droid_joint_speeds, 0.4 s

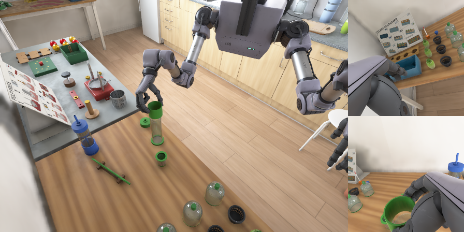R joints 33 2 110 18 -90 47, 629 -195 218, 27 65 -71, 92 -38 0, 53, tips 15 10 125, 23 79 125, 5 78 125, -12 42 56, -28 39 51. L joints 53 27 97 28 -112 3, 592 425 296, 0 0 -100, -100 0 0, 96, tips 15 12 123, 26 -105 124, 5 -106 125, -16 -106 122, -40 -102 103. Torso joints 557. Base. Camera 1115 171 762, -62 -34 -70, -49 87 0

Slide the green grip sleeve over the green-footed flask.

[-0.06, -0.01, -0.06, -0.03, 0.10, -0.06, 0.60, 0.005, 0.000, 0.000, 0.000, 0.000, 0.000, 0.000, 0.000, 0.000, 0.000, 0.002, -0.002, -0.001, 0.002, 0.000, 0.00, 0.00, 0.00, 0.00, 0.00, 0.00, 0.00, 0.000, 0.000, 0.000, 0.000, 0.000, 0.000, 0.000, 0.000, 0.000, 0.000, 0.000, 0.000, 0.000, 0.000, 0.000, 0.000, 0.000, 0.000, 0.000]
